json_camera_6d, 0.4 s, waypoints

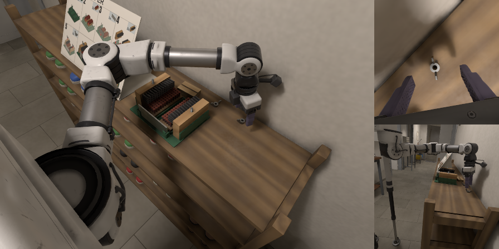R 190 -38 725, 16 56 81, 28 76 -58, 74. Base. Camera 595, 4 -62 -79
{"arm": {"position": [0.190, -0.038, 0.725], "rotation": [0.947, -0.319, 0.029, 0.276, 0.764, -0.584], "gripper": 0.074}, "base": [0.000, 0.000, 0.000]}

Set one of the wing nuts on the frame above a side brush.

{"arm": {"position": [0.190, -0.034, 0.729], "rotation": [0.948, -0.318, 0.018, 0.267, 0.765, -0.586], "gripper": 0.074}, "base": [0.000, 0.000, 0.000]}
